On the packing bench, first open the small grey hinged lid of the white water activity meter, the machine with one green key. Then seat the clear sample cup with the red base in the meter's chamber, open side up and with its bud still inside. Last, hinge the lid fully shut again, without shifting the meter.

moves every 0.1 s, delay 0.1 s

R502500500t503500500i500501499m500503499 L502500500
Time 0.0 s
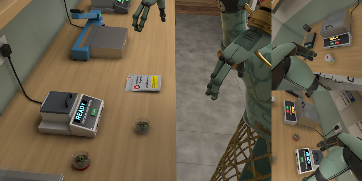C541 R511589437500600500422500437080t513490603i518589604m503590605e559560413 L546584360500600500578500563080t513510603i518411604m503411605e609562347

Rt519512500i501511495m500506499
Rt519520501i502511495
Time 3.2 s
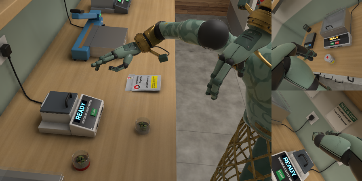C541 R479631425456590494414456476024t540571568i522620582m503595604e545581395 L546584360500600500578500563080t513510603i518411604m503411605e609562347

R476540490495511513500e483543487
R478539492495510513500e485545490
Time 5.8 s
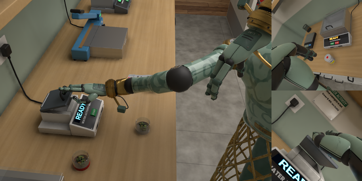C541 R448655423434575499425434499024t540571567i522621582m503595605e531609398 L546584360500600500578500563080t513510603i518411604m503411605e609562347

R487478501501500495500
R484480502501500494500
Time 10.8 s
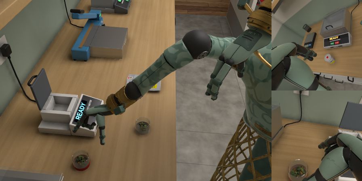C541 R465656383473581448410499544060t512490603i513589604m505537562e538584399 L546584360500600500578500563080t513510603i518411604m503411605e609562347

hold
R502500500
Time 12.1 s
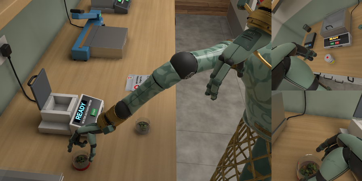C541 R457670378474581447410500544045t513500604i513578605m505537563e532601398 L546584360500600500578500563080t513510603i518411604m503411605e609562347

hold
hold
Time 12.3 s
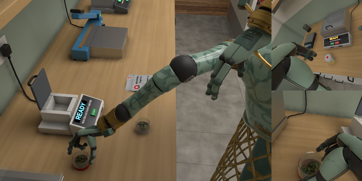C541 R457672377473581447410500545045t513500604i513579605m505537563e532602397 L546584360500600500578500563080t513510603i518411604m503411605e609562347

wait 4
R502499501
hold
hold
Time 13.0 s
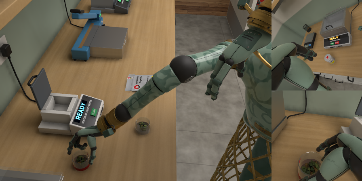C541 R457671378473581447410500544045t513500604i513579605m505537563e532602398 L546584360500600500578500563080t513510603i518411604m503411605e609562347

hold
Rt500505500i500495500
hold
Rt500505500
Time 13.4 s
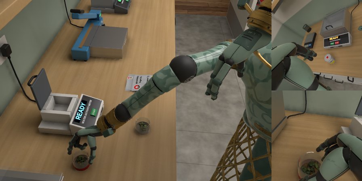C541 R457671378473581447410500544040t513503604i513576605m505537563e532602398 L546584360500600500578500563080t513510603i518411604m503411605e609562347

Rt500504500i500496500
Rt500504500i500495500
Rt500504500
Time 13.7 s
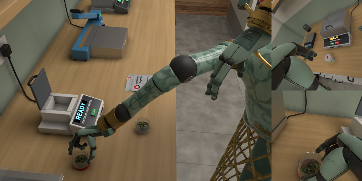C541 R457671378473581447410500544036t513506604i513573605m505537563e532602398 L546584360500600500578500563080t513510603i518411604m503411605e609562347

Rt500504500i500495500
Rt500504500i500495500
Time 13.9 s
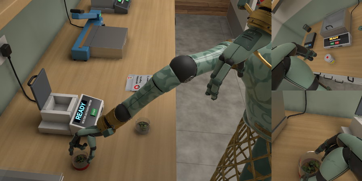C541 R457671378473581447410500544033t513508604i513571605m505537563e532602398 L546584360500600500578500563080t513510603i518411604m503411605e609562347

Rt500502500i500498500m500500499
Rt501506500i501494500m500500498
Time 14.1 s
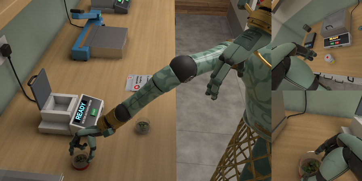C541 R457671378473581447410500544032t512508604i513570605m505537563e532602398 L546584360500600500578500563080t513510603i518411604m503411605e609562347

Rt501510499i501490499m500500497
hold
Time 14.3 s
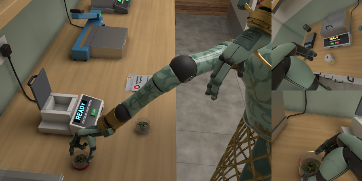C541 R457672378473581447410500544031t513509604i513569605m505537561e532602398 L546584360500600500578500563080t513510603i518411604m503411605e609562347

Rt500512499i500488499m501500497
hold
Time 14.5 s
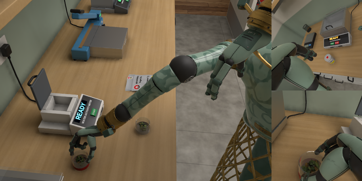C541 R457672378473581447410500544031t513509604i513568605m505537559e532602398 L546584360500600500578500563080t513510603i518411604m503411605e609562347

Ri501488499m500500497
Rt501512499
hold
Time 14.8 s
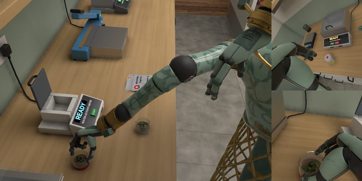C541 R457671378473581447410500544031t512509604i513568605m505537557e532602398 L546584360500600500578500563080t513510603i518411604m503411605e609562347

R503495500m500500498
R503487500
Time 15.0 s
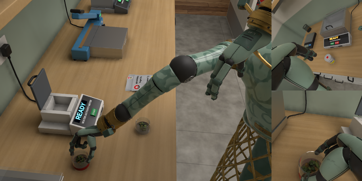C541 R457671378473581447410500544031t512509604i513568605m505537556e532601398 L546584360500600500578500563080t513510603i518411604m503411605e609562347

R501479502
R499475506500501500500m500500498
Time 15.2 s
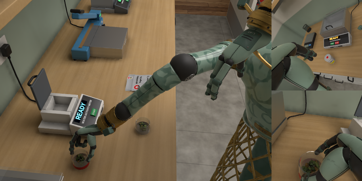C541 R457668378473581447410500544031t512509604i513568606m505537555e533597399 L546584360500600500578500563080t513510603i518411604m503411605e609562347

R497473511500503499500
R495471515500504500500
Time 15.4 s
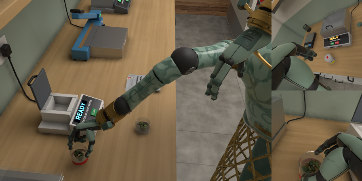C541 R456662379473581447411500545031t512509604i513568606m505537554e532593401 L546584360500600500578500563080t513510603i518411604m503411605e609562347

R492472522500506500500m500501499
R488472529500508500500
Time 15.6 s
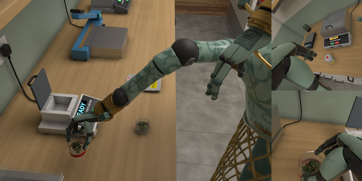C541 R454656383471581448413500549031t512509604i513568606m505537553e532588405 L546584360500600500578500563080t513510603i518411604m503411605e609562347

R484477535500510500500
R481486540500511500500
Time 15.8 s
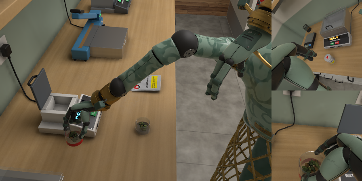C541 R451650390468581450416501554031t512509604i513568606m505538553e531586409 L546584360500600500578500563080t513510603i518411604m503411605e609562347

R480493543501512500500
R481498543501513501500
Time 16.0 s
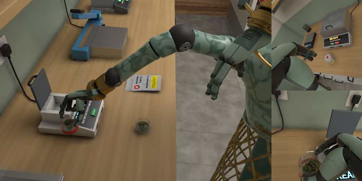C541 R446648400464581453421501562031t512509604i513568606m505538553e529587414 L546584361500600500578500563080t513510603i518411604m503411605e609562347

R482500540500512501500
R484500536500510501500
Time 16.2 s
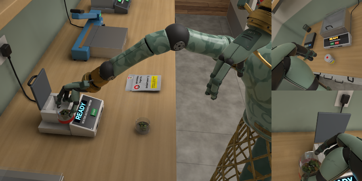C541 R441648410460581457427501569031t512509604i513568606m505538553e526590417 L546584361500600500578500563080t513510603i518411604m503411605e609562347

R487501531501508501500
R490502526501506500500
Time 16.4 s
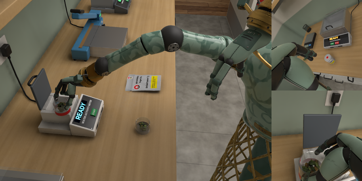C541 R437648417457581460432501574031t512509604i513568606m505538553e524594421 L546584360500600500578500563080t513510603i518411604m503411605e609562347

R493501520500504500500
R496501515500503501500
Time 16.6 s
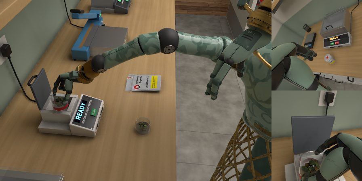C541 R434649423456581462435501576031t512509604i513568606m505538553e523597424 L546584360500600500578500563080t513510603i518411604m503411605e609562347

R499500509500502501500
R502499503
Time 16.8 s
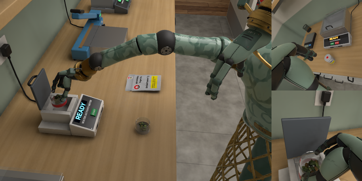C541 R433649426455581463437500577031t512509604i513568606m505538553e522599425 L546584361500600500578500563080t513510603i518411604m503411605e609562347

hold
R505499500
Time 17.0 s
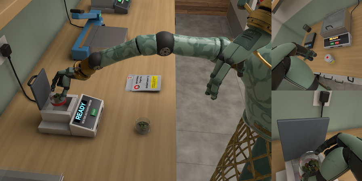C541 R432649426455581463437500578031t512509604i513568606m505538553e522599425 L546584360500600500578500563080t513510603i518411604m503411605e609562347

hold
hold
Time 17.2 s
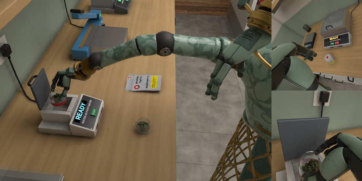C541 R433649426455581463437500578031t512509604i513568606m505538553e522599425 L546584360500600500578500563080t513510603i518411604m503411605e609562347

hold
hold
R506499500
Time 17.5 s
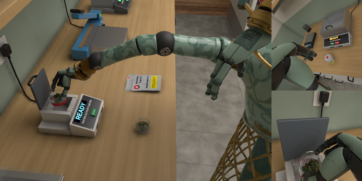C541 R433649426455581463437500578031t512509604i513568606m505538553e522599425 L546584360500600500578500563080t513510603i518411604m503411605e609562347

hold
Rt502512499
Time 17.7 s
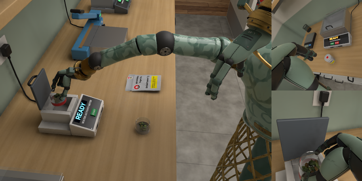C541 R433649426455581463437500578031t512509604i513568606m505538553e522598425 L546584360500600500578500563080t513510603i518411604m503411605e609562347

hold
hold
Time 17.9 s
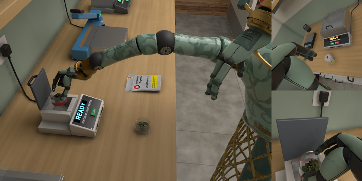C541 R433649426455581463437500578031t513509604i513568606m505538553e522598425 L546584360500600500578500563080t513510603i518411604m503411605e609562347

R503507500
R503514500500501500500
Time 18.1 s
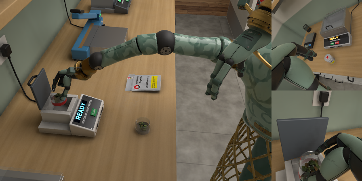C541 R433650426455581463437500578031t513509604i513568606m505538553e522599425 L546584360500600500578500563080t513510603i518411604m503411605e609562347

R503516500
R503516499
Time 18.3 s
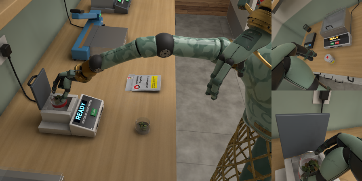C541 R433653426454581463438500578031t513509604i513568606m505538553e522602424 L546584360500600500578500563080t513510603i518411604m503411605e609562347

R504516500
R505515500
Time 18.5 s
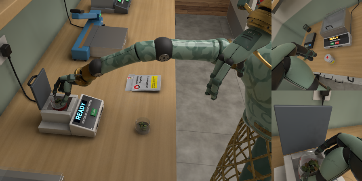C541 R432657426454581463438500578031t513509604i513568606m505538553e521606424 L546584360500600500578500563080t513510603i518411604m503411605e609562347

R505512500
R505508500
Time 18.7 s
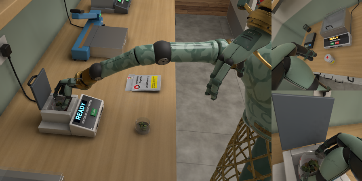C541 R432661426454581463438500578031t513509604i513568606m505538553e521608424 L546584360500600500578500563080t513510603i518411604m503411605e609562347

R505504500
hold
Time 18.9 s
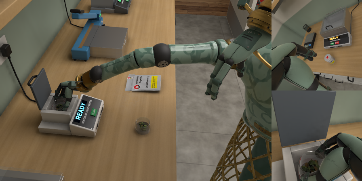C541 R432663426454581463438500578031t513509604i513568606m505538553e521609424 L546584360500600500578500563080t513510603i518411604m503411605e609562347

R505499500
hold
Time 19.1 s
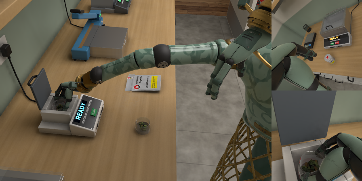C541 R432663426454581463438500578031t514509604i513568606m505538553e521609425 L546584360500600500578500563080t513510603i518411604m503411605e609562347

Rt500509499i500491499
Rt500503500i500497500
R505498500501500501500t500499500i500501500
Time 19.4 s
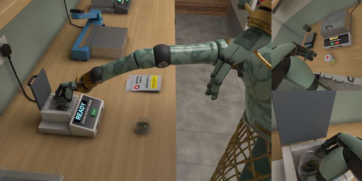C541 R432663426454581463438500578031t514509604i513569605m505538553e521609425 L546584360500600500578500563080t513510603i518411604m503411605e609562347

Rt500498500i500502500
R505498500t500497500i500503500
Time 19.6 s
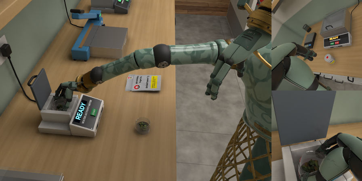C541 R432662426454581464438499578033t514508604i513570606m505538553e521609424 L546584360500600500578500563080t513510603i518411604m503411605e609562347

R505491500t500497500
R506483500500499500500
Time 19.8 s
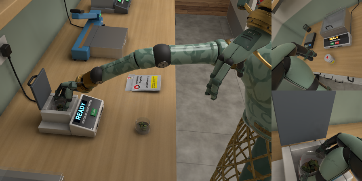C541 R432661426454581464438499578036t514506604i513572606m505538553e521607424 L546584360500600500578500563080t513510603i518411604m503411605e609562347

R509480499502498501500m500499504
R514479498504497501500t499500500m500499506
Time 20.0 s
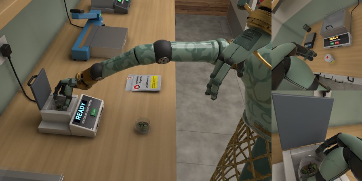C541 R433657426454581464437498577037t514506604i513572606m505537554e522602423 L546584360500600500578500563080t513510603i518411604m503411605e609562347

R517480498505496501500m500499506
R518482498506495502500m500500505
